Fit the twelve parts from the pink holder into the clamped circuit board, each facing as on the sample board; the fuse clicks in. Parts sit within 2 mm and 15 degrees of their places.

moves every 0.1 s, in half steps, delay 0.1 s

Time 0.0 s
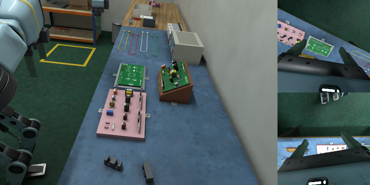C535 R429583395500600500485500599110e440549323 L465575480500600500484500599110e417537538

hold
B501499499
B503495497
B506490495
B510484492
B513480490
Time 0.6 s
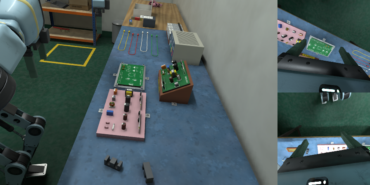C535 R431583392500600500486500599110e441549318 L467575476501600500485500599110e422537534

B515476488
B517472486
B519469484
B521466482
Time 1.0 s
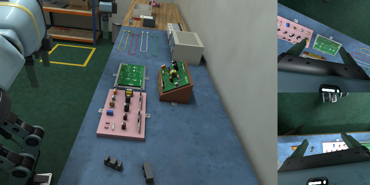C535 R437583381500600500489500599110e444549308 L476575464500600500489500599110e431537524

B522465481
B523464481
B523463481
B522464481
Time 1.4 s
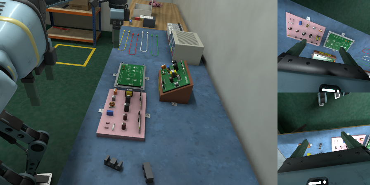C535 R446583361500600500495500600110e449549288 L490575442500600500494500600110e449537505

B521465482
B521467483
B520469484
B517472485
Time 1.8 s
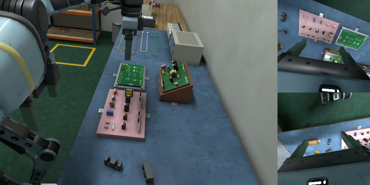C535 R454583342500600500501500600110e453549268 L502575420500600500500500600110e465537485

B515475487
B513480489
B510484492
B507489494
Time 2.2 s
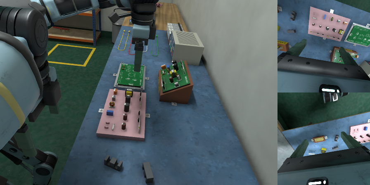C535 R459583327500600500505500600110e455549254 L511575403500600500504500600110e476537470

B504494497
hold
hold
hold
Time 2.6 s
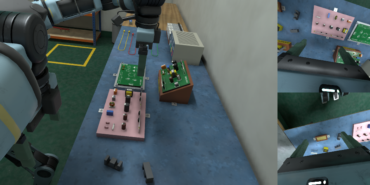C535 R461583323500600500506500600110e456549250 L513575398500600500505500600110e479537466

hold
hold
hold
hold
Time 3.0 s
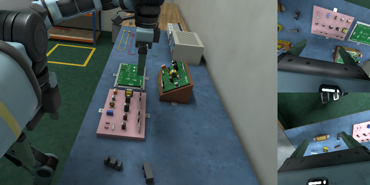C535 R461583323500600500506500600110e456549250 L513575399500600500505500600110e478537466

hold
L500500500500496500500
L498500500500490500500
L492500500500476500500
L488500502500460500460
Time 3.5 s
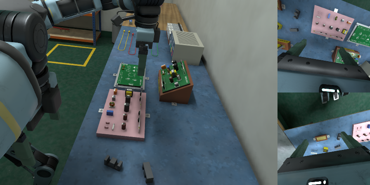C535 R461583323500600500506500600110e456549250 L512575399500600500499500600110e478537466

L484500502500444500460
L482500502500434500460
L480500502500430502460
L480500502500430502460e490484510
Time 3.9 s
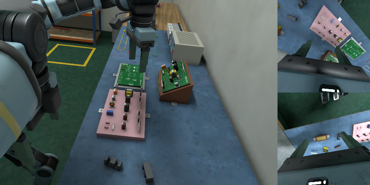C535 R461583323500600500506500600110e456549250 L509575399500600500457500590073e477536468

L480500502500430500460
L480500502500430500468
L482500502500428500500
L482500502500428500500
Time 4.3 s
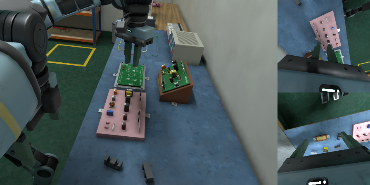C535 R461583323500600500506500600110e456549250 L504575400500600500417500555019e475533470

L480500502500428502500e488480508
L480500502500428500500e488480508
L480500502500430500500e490486508
L480500502500430500500e490486506
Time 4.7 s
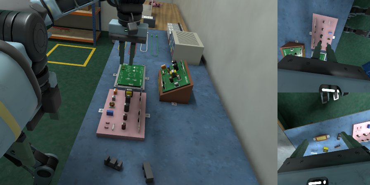C535 R461583323500600500506500600110e456548250 L500576400500600500400500504019e473529471

L480500502500428500500e488484508
L480502502500428500500e488484508
L480512502500428500500
L480526502500428500500
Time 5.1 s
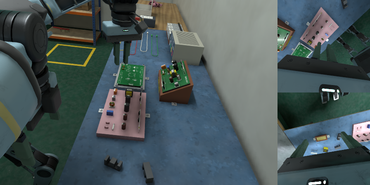C535 R461583323500600500506500600110e456549250 L496576400500600499413500452019e471526473

L482546502500428500500
L482564502500428500500
L482580502500428500500e504514504
L482588502500432500500e506516502
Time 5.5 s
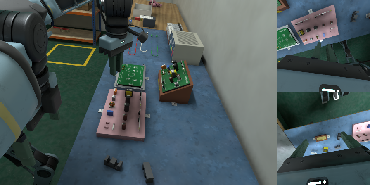C535 R461583323500600500506500600110e456549250 L491587401501600499450500413019e470527475

L484590502500440500500e512524496
L488588502500452500500e514528498
L492584500500470500500
L496580500500484500500
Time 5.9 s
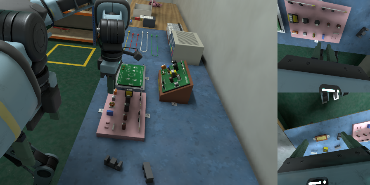C535 R461583323500600500506500600110e456549250 L488607401500600500489500401019e472532475

L500568500
L500560500
L500548500
L500538500
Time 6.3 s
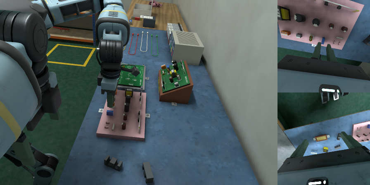C535 R461583323500600500506500600110e456549250 L488622401500600500493500400019e476540473

L500528500e506508492
L500516500
L500508500
L500506500
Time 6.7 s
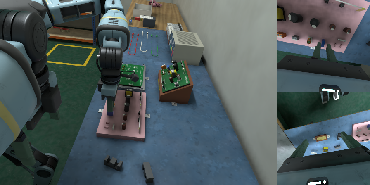C535 R461583323500600500506500600110e455548250 L488627401500600500493500400019e477542472

hold
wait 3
L496506504
L494514506
L496524504
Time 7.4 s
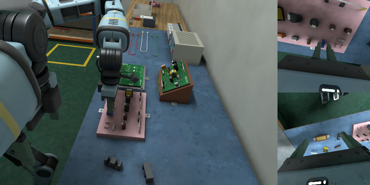C535 R461583323500600500506500600110e455548250 L487628401501600500493500400019e477543472

L500528502
L500522500
L500514500
hold
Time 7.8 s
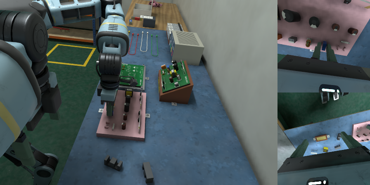C535 R461583323500600500506500600110e455548250 L487633402500600500493500400019e478546472

L500502500500500502489
hold
hold
L500500500500500498497
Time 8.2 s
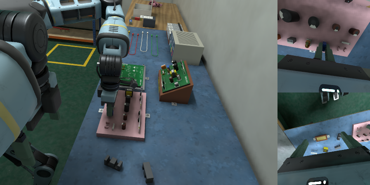C535 R461583323500600500506500600110e455548250 L487634402499600500493500400011e478547471

L500498500
L500490500500500500497
L500482500
L500470506500502500500
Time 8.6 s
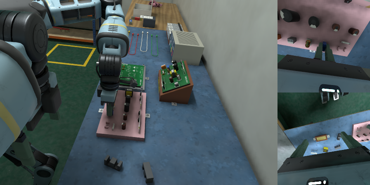C535 R461583323500600500506500600110e455548250 L487633402500600500493500400010e478546472

L502460518500508500500
L508460544500518500500
L512468570500530502500e456482564
L516482596500542502500e442496580
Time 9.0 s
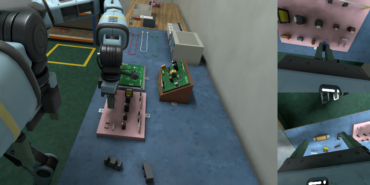C535 R461583323500600500506500600110e455548250 L488626407500600500486500401010e474543477

L518492614500550500500e428506590
L520496622500554500500
L520500622500556500500
L522500622500556500500
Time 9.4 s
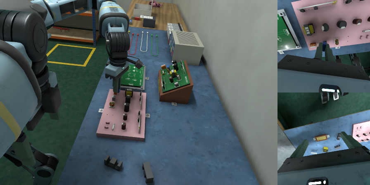C535 R461583323500600500506500600110e456549250 L492623430500600499453499412010e459543496

L522500622502554500500e426522554
L522500622502556498500e430520544
L522500622500556498500e436526536
L520500622500556500500e442530530
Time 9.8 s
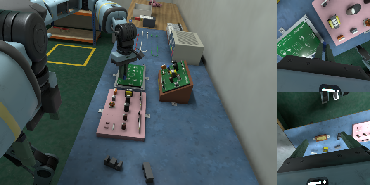C535 R461583323500600500506500600110e456548250 L497623457500600500421500439010e442549509

L520500622502556500500e450524524
L520502622502556498500e462516516
L522506618500554498500
L518516602500546500500
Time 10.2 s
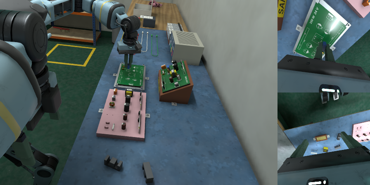C535 R461583323500600500506500600110e456549250 L501623485501600500403500476010e431554514

L514522582502538500500
L510524550502526498500
L506524524502512498500
L504520508
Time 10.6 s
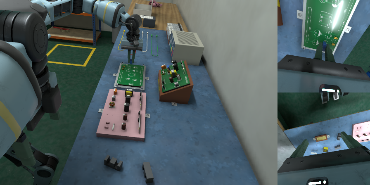C535 R461583323500600500506500600110e456549250 L504628503501600500400501505010e430556515

L502516502500502500500
L500510500
L500504500
hold
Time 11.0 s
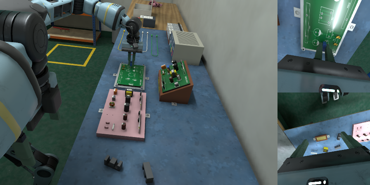C535 R461583323500600500506500600110e456549250 L504631504501600500400501506010e430557515

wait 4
L500500498
hold
hold
hold
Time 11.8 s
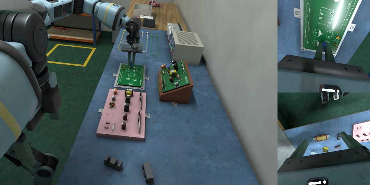C535 R461583323500600500506500600110e456549250 L504631504501600500400501506010e430557515

L496506500
L492510502
L488506502
L490502502
L494500502
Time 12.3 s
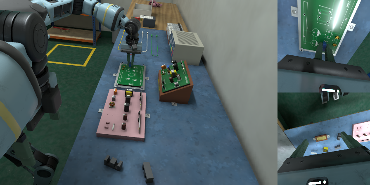C535 R461583323500600500506500600110e456549250 L503632504501600500400501506010e429557515

hold
hold
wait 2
L500502500
L500504500
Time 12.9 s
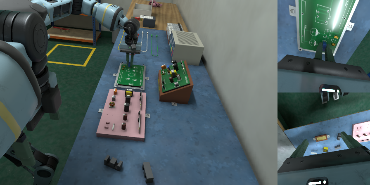C535 R461583323500600500506500600110e456549250 L502632504501600500400501506010e428557515

L500506500
L500506500
L500506500
L500508498
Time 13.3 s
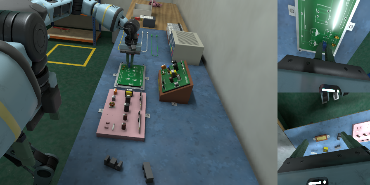C535 R461583323500600500506500600110e456549250 L502634504501600500400501506010e428558515

L500506498
L500504498
hold
hold
L500500500500500500500
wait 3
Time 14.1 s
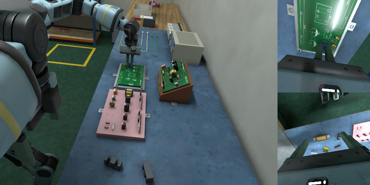C535 R461583323500600500506500600110e456549250 L502634504501600501400501506010e429558515

L500500500500500500507
hold
hold
hold
L500496500
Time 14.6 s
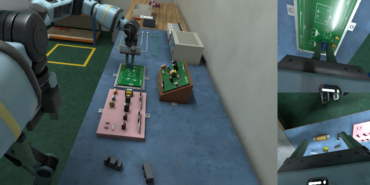C535 R461583323500600500506500600110e456549250 L502634504501600501400501506017e429558515

L500488498498500500500
L500478494
L500468488500496500500
L496462474500488502500
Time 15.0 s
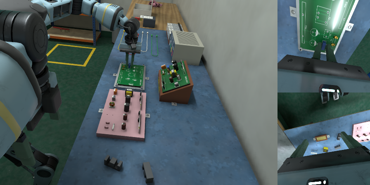C535 R461583323500600500506500600110e456549250 L502631503501600500400501506017e428557515

L492464448500474502500
L488470420500460500500
L482484396500448500500
L480496382500440502503
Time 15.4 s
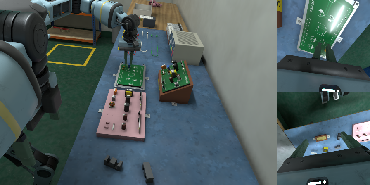C535 R461583323500600500506500600110e456549250 L500624490501600500402501482017e428556515

L480500374500436502500e546484486
L480500374500436502500e556478478
L480500376500436500500e562480470
L480502374500436500503e572480462
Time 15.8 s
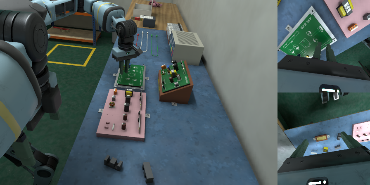C535 R461583323500600500506500600110e456548250 L496623462500600501421500439017e437553512

L480502376500436502503e578482454
L480500372498434502500e584482442
L480500374498436500500e584486434
L482500384500440500500e578488430
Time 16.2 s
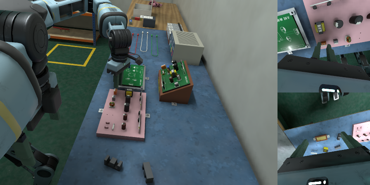C535 R461583323500600500506500600110e456549250 L491624434499600500458500409020e454549501

L484508402500448500500e568490432
L488510424498460500500
L494512456498476500500
L498514480498488500500
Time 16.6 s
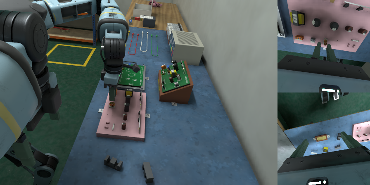C535 R461583323500600500506500600110e456549250 L488625415499600500491500400020e469547487

L498512494
L500508500500500500500
L500504500
L500502500
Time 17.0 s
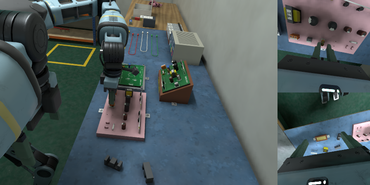C535 R461583323500600500506500600110e456549250 L488627413499600499494499400020e471548485

hold
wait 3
L500500502
hold
hold
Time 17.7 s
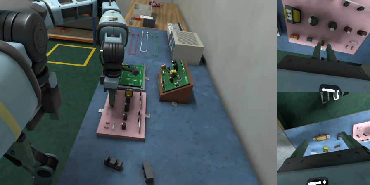C535 R461583323500600500506500600110e456549250 L488628413499600499494499400020e471549485

hold
L500506502
L500514504
L500522502
L502526500
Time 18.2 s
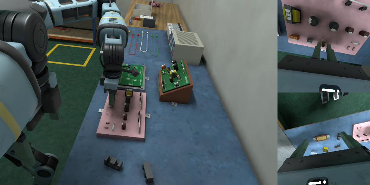C535 R461583323500600500506500600110e456549250 L487630414499600499494499400020e470549485

L502524500
L500516500
L500506500
L500502500500500498488
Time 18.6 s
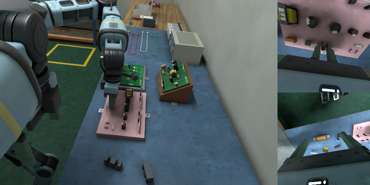C535 R461583323500600500506500600110e456549250 L488634414499600499494499400020e471552484

hold
hold
hold
L500498500
L500490500500500500497
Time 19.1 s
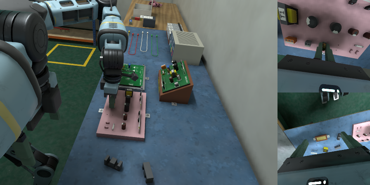C535 R461583323500600500506500600110e456549250 L488634414500600500494499400011e471552485

L500480504500502500497
L502470520500510500497
L506462540500522500500
L512460570500540502500e450480556
